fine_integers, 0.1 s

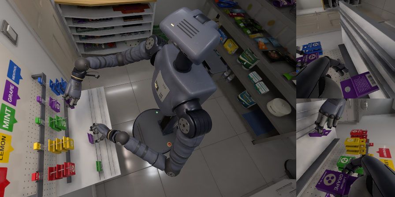R 600 -141 239, 72 0 -70, -1 100 0, 47, tips 15 14 125, 24 76 125, 6 76 125, -10 43 55, -22 42 51. L 528 51 89, 85 5 -53, -7 100 0, 62, tips 15 -8 124, 24 -85 126, 6 -85 126, -9 -40 66, -21 -39 59. Base. Camera 346 311 948, -23 -42 -88, -94 31 9
59957,-14119,23899,-90,23411,6,4735,1507,1374,12470,2397,7613,12507,614,7607,12539,-972,4348,5547,-2198,4180,5067,52843,5132,8927,-703,21270,374,6223,1497,-809,12440,2381,-8550,12572,642,-8513,12567,-944,-3968,6637,-2087,-3904,5941,0,0,0

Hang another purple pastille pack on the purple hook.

62698,-14156,23982,-91,23404,13,3263,1527,2597,12337,2345,7029,12417,596,7010,12433,-982,4372,5530,-2165,4181,5068,54050,5223,5688,-586,21277,296,6289,1502,-818,12442,2379,-8568,12572,639,-8531,12569,-948,-3975,6653,-2066,-3896,5932,-4,0,-1
